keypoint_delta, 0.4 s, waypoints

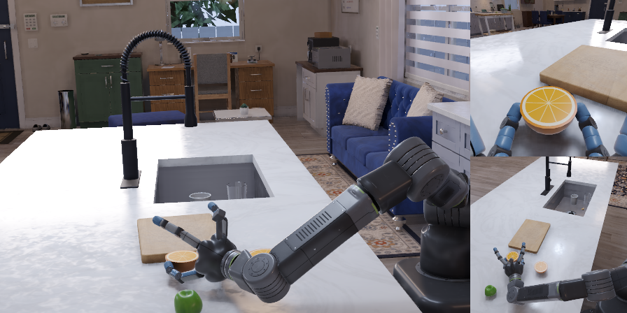R -126 505 1497, -67 -3 74, 51 70 49, 143, tips 0 -106 134, 102 0 135, 3 53 147, -53 -3 147. Camera 576, -1 21 98, 100 4 0

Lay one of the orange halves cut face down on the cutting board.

R500493500506508506494492494t500496498i503500498m491486498r514509498
